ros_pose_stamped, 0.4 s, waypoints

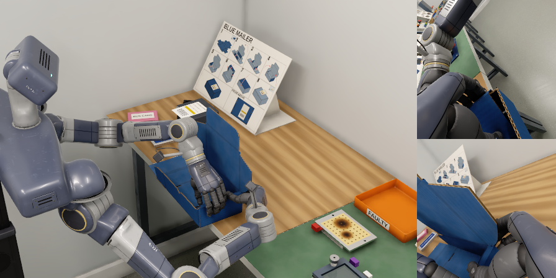R 569 -128 75, -21 92 -34, 98 22 0, 37, tips 25 22 124, 21 74 125, 4 74 125, -13 70 122, -27 71 109. L 474 -112 52, 9 -5 -99, 4 100 -5, 47, tips 15 -13 125, 21 -75 125, 4 -75 125, -13 -76 121, -27 -79 110. Base. Camera -308 -1372 1221, 45 72 -53, 85 -53 0
right_pose: {position: {x: 0.5691, y: -0.1283, z: 0.0746}, orientation: {x: -0.512, y: -0.638, z: -0.359, w: 0.450}}
right_gripper: {position: 0.0365}
right_thumb: {thumb_x: 0.0249, thumb_y: 0.0222, thumb_z: 0.1239}
right_index: {index_x: 0.0213, index_y: 0.0736, index_z: 0.1253}
right_middle: {middle_x: 0.0041, middle_y: 0.0739, middle_z: 0.1250}
right_ring: {ring_x: -0.0125, ring_y: 0.0704, ring_z: 0.1217}
right_little: {little_x: -0.0271, little_y: 0.0708, little_z: 0.1091}
left_pose: {position: {x: 0.4738, y: -0.1118, z: 0.0523}, orientation: {x: 0.021, y: 0.998, z: -0.025, w: 0.044}}
left_gripper: {position: 0.0471}
left_thumb: {thumb_x: 0.0153, thumb_y: -0.0133, thumb_z: 0.1248}
left_index: {index_x: 0.0207, index_y: -0.0754, index_z: 0.1252}
left_middle: {middle_x: 0.0040, middle_y: -0.0753, middle_z: 0.1255}
left_ring: {ring_x: -0.0128, ring_y: -0.0756, ring_z: 0.1215}
left_little: {little_x: -0.0275, little_y: -0.0785, little_z: 0.1095}
base: {forward: 0.0000, left: 0.0000, turn_left: 0.000}

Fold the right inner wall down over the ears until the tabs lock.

right_pose: {position: {x: 0.5686, y: -0.1272, z: 0.0698}, orientation: {x: -0.512, y: -0.641, z: -0.358, w: 0.447}}
right_gripper: {position: 0.0369}
right_thumb: {thumb_x: 0.0150, thumb_y: 0.0216, thumb_z: 0.1246}
right_index: {index_x: 0.0211, index_y: 0.0720, index_z: 0.1249}
right_middle: {middle_x: 0.0041, middle_y: 0.0732, middle_z: 0.1250}
right_ring: {ring_x: -0.0125, ring_y: 0.0695, ring_z: 0.1216}
right_little: {little_x: -0.0271, little_y: 0.0706, little_z: 0.1091}
left_pose: {position: {x: 0.4741, y: -0.1159, z: 0.0412}, orientation: {x: 0.025, y: 0.993, z: -0.105, w: 0.042}}
left_gripper: {position: 0.0254}
left_thumb: {thumb_x: 0.0152, thumb_y: -0.0231, thumb_z: 0.1238}
left_index: {index_x: 0.0207, index_y: -0.0727, index_z: 0.1247}
left_middle: {middle_x: 0.0040, middle_y: -0.0741, middle_z: 0.1250}
left_ring: {ring_x: -0.0128, ring_y: -0.0726, ring_z: 0.1215}
left_little: {little_x: -0.0275, little_y: -0.0727, little_z: 0.1095}
